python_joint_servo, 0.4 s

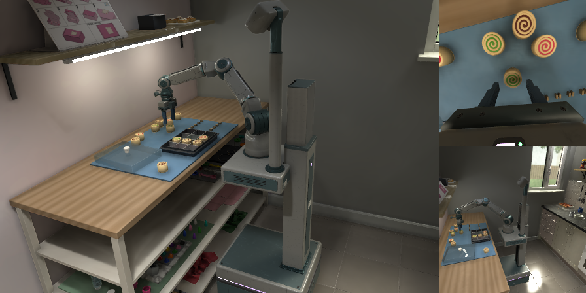R joints -139 -54 -120 78 -46 74 27, 655 -80 84, 0 1 -100, -11 -99 -1, 59. Torso joints 487. Base. Camera -559 1552 781, 44 -80 -40, -89 -46 -6
arm.servo_j([-2.435, -0.942, -2.090, 1.359, -0.809, 1.292, 0.478])
arm.gripper.move(0.059)
torso.move(0.487)
base.move(0.000, 0.000, 0.000)

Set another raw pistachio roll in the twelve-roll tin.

arm.servo_j([-2.437, -0.975, -2.111, 1.394, -0.840, 1.239, 0.501])
arm.gripper.move(0.056)
